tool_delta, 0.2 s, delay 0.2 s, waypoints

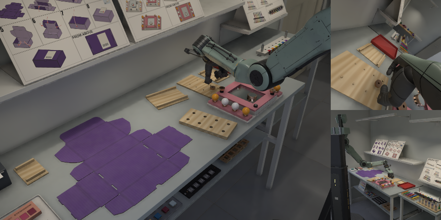R 221 766 1355, 1 100 0, 71 -1 71, 21, tips 22 28 129, 23 84 130, 8 52 89, -13 49 79. Base. Camera 1623, -1 57 82, 100 2 0

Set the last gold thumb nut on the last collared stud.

R504502515500500500499t500500500i500501500m500500500r500500500 B500500500
